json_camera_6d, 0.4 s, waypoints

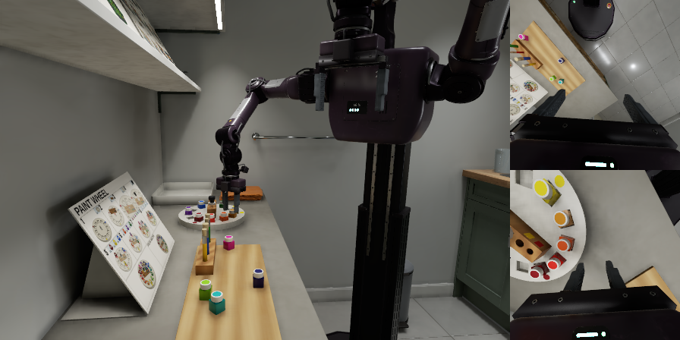R -94 151 1231, -1 98 18, 85 10 -51, 40. L 181 -127 612, -1 98 18, 78 12 -62, 110. Base. Camera 470, 1 -98 -18
{"right": {"position": [-0.094, 0.151, 1.231], "rotation": [0.522, -0.145, 0.841, 0.853, 0.100, -0.512], "gripper": 0.040}, "left": {"position": [0.181, -0.127, 0.612], "rotation": [0.628, -0.139, 0.765, 0.778, 0.119, -0.617], "gripper": 0.110}, "base": [0.000, 0.000, 0.000]}

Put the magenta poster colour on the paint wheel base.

{"right": {"position": [-0.090, 0.195, 1.076], "rotation": [0.717, -0.121, 0.686, 0.697, 0.136, -0.704], "gripper": 0.040}, "left": {"position": [0.182, -0.128, 0.612], "rotation": [0.629, -0.137, 0.766, 0.778, 0.120, -0.617], "gripper": 0.110}, "base": [0.000, 0.000, -0.001]}
